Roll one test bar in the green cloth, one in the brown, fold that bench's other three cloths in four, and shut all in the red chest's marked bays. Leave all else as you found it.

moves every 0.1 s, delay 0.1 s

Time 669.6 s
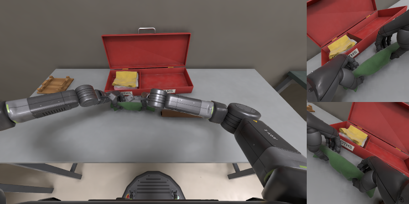C550 R485630348476597500488497599024t517531622i520571625m504569624r488566621l472568609e576589303 L453630351524597498478503403023t519469623i521430625m504432624r488435620l472434609e377564279 E500549

Rt503532486i500475493m500489497r499496501l500497500 Lt501465483i499524492m500511497r500502500l501502500
Rt503533485i500475492m501488496r499496500l500497500 Lr500502500
Rt503534485i501475492r500496500l500497500
Ri501475492m501488496r501495498 Lt502464483m501511497r500502500
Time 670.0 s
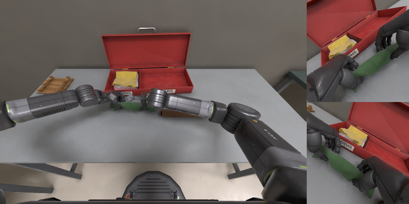C550 R484630348476597500488497599023t517530623i519569626m504567625r487564622l472564609e576589303 L453630351524597498478503403022t518469624i520431626m504433624r488436620l473436609e377564279 E500549

Rt502535484r501495498
Rt501536484i499475492l500499500 Lm501511497l500501500
Rt500537483i499475492m500490497r500497499l500498500 Li501524492
Rt500538483m500490497 Lr500503500
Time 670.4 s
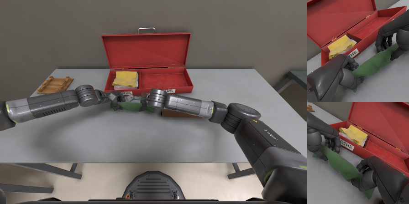C550 R484630348476597500488497599022t520529624i521568626m504564624r488561620l472562609e576589303 L453630351524597498478503403022t518469624i519431625m504433624r488436620l473437609e377564279 E500549

Lm500511497
Rt500538482i498475491m500489496 Lt502464483m500511497
Rt500538482l500499500
Ri499474491 Lr500503499
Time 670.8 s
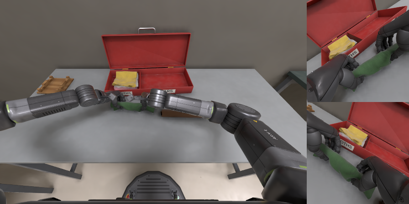C550 R484630348476597500488497599021t519530624i521568626m504564624r488561620l472561609e576589303 L453630351524597498478504403020t518468624i521432626m504434625r488437621l473438609e377564279 E500549

Rt501526487m501496499 Ll500501500
Rl501499500
hold
Rt501526486i499475492m500496499l500498500
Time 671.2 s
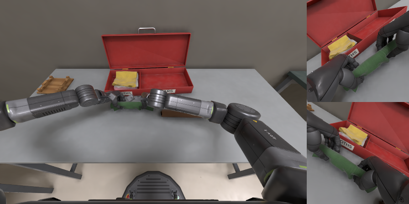C550 R485631348476597500488497599004t518541621i521565625m505556622r488559619l472560609e576589303 L453630351524597498478504403020t519468624i522432625m504435625r488437620l473438609e377564279 E500549

hold
Rt501526486m500496499
Rt501527486i499474491m500496499l500499500
R500497498 L501499499
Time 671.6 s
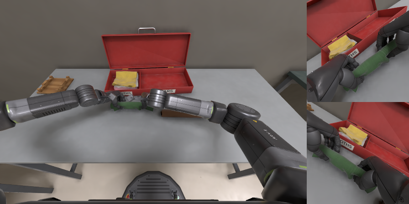C550 R485631348476597500488498599003t519542621i521565626m505554622r488558619l472558609e576589303 L453630351524597498478504403020t519468624i522432625m504435625r488437620l473438609e377564279 E500549

R500495498 L502497499
R500490498t501528485m500497498l500499500e502493502 L502492499
R500485498r500500501e503491503 L503487499m500511496
R501483498m500497499e503492503 L503483500t501463482i498524492
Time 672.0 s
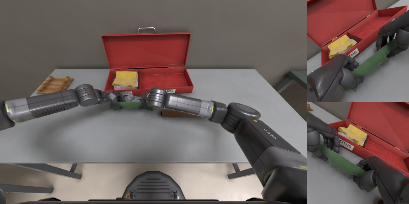C551 R485630348476597499489498599003t520541621i526565626m505553622r488559620l472557609e576588303 L453630350524597497478502402020t519468624i522433625m504435625r488437620l473438609e377564279 E500549

R501484497r500499500e502493503 L503483500
R501486498r500498500 L502485500
R500490498t500528485 L501489500l500501500
R500493498r500498500
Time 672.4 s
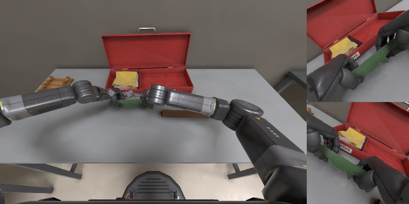C551 R485625348476597499489498599002t520542621i526565626m504552622r488558620l472556609e577586304 L454625350524597497478502402019t519468624i519433626m503436625r488438620l473438609e377562278 E500549

L501495501
Rr500498500
Ri494474490
Rr500498500
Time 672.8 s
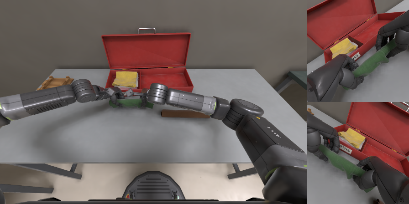C551 R485624348476597499489498599002t520542621i526565626m504552622r488556620l472556609e577585304 L454624350524597497478502402018t519468624i519433625m503436625r488438620l473439609e377561278 E500549

Rt500528485
R501497499r500498499
hold
Ri496474491
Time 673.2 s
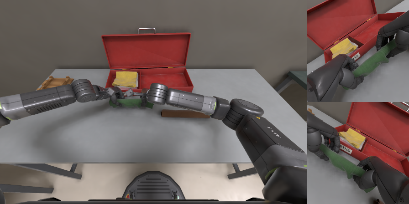C551 R485624348476597499489498599000t519542621i524564626m504552622r488554620l472556609e577585304 L454624350524597497478503403018t519467623i519433626m503436625r488437620l473439609e377561278 E500549

Rl500499500
hold
Rt501528485 Lm501510496
Rm500497499
